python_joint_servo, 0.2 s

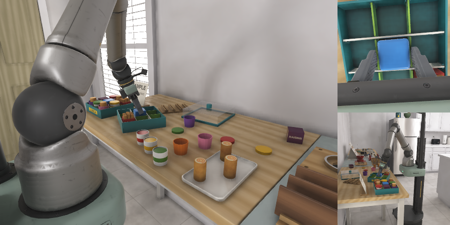R joints -27 34 25 108 -50 45 108, 447 331 66, 32 -13 -94, -38 -93 0, 56. Torso joints 530. Base. Camera -39 -409 339, 63 71 -31, 74 -67 -1
arm.servo_j([-0.478, 0.591, 0.439, 1.888, -0.872, 0.788, 1.884])
arm.gripper.move(0.056)
torso.move(0.530)
base.move(0.000, 0.000, 0.000)

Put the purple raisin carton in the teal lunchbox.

arm.servo_j([-0.464, 0.565, 0.453, 1.884, -0.845, 0.807, 1.853])
arm.gripper.move(0.065)
